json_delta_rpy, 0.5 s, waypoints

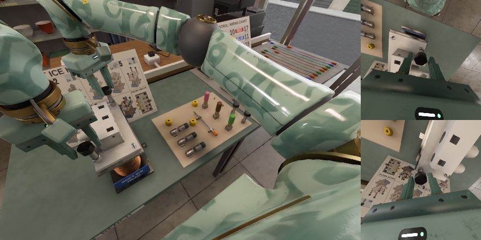R 584 -37 247, 1 0 -100, -57 82 0, 35. L 394 55 245, 0 0 -100, -8 100 0, 41. Base. Camera 149 -42 519, 54 -35 -76, -54 -84 0

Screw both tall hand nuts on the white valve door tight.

{"right": {"position": {"x": -0.4, "y": 0.1, "z": 1.4}, "rotation": {"roll": -0.4, "pitch": -0.2, "yaw": 49.4}, "grip": 0.37}, "left": {"position": {"x": 1.2, "y": 0.4, "z": 0.4}, "rotation": {"roll": 0.0, "pitch": -0.5, "yaw": 49.5}}, "base": {"forward": 0.0, "left": 0.1, "turn_left": 0.0}}
